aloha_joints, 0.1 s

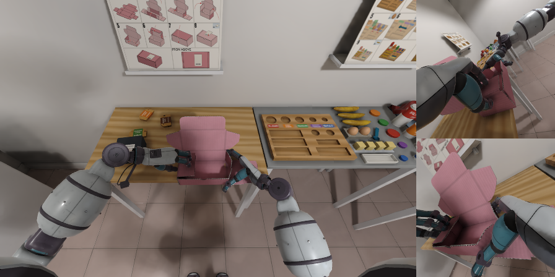R joints -4 14 -3 112 72 -47 11, 489 -65 32, 2 92 -40, 100 -3 0, 119, tips 21 -34 138, 29 148 139, 5 139 148. L joints 10 38 -14 118 85 -58 -61, 479 116 85, 19 -40 -90, -17 88 -43, 44, tips 22 -27 153, 29 -91 155, 6 -90 154. Torso joints 547. Base. Head 0 52. Camera 132 0 719, 62 0 -79, 0 -100 0
[0.167, 0.668, -0.252, 2.058, 1.486, -1.019, -1.068, 0.37, 0.022, -0.027, 0.153, 0.029, -0.091, 0.155, 0.006, -0.090, 0.154, -0.075, 0.245, -0.052, 1.951, 1.251, -0.813, 0.186, 1.00, 0.021, -0.034, 0.138, 0.029, 0.148, 0.139, 0.005, 0.139, 0.148, 0.547, 0.000, 0.000, 0.000, 0.000, 0.907]

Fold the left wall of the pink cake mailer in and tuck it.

[0.168, 0.668, -0.252, 2.057, 1.485, -1.019, -1.068, 0.37, 0.021, -0.026, 0.153, 0.030, -0.090, 0.155, 0.006, -0.091, 0.154, -0.073, 0.248, -0.052, 1.957, 1.237, -0.817, 0.199, 1.00, 0.021, -0.021, 0.144, 0.029, 0.138, 0.144, 0.006, 0.129, 0.151, 0.547, 0.000, 0.000, 0.000, -0.002, 0.908]
